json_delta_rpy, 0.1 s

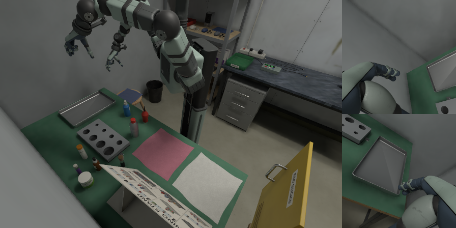R 376 -367 200, -16 21 -97, 97 21 -11, 81, tips 13 -11 103, 20 89 104, 5 90 105, -9 34 56. L 524 14 476, 0 0 -100, -82 57 0, 81, tips 13 11 103, 20 -89 104, 5 -89 105, -8 -34 55. Base. Camera 435 806 801, -30 -67 -68, -93 37 4

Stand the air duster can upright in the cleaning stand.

{"right": {"position": {"x": 8.4, "y": 19.6, "z": -5.8}, "rotation": {"roll": 1.7, "pitch": 0.1, "yaw": 2.1}}}
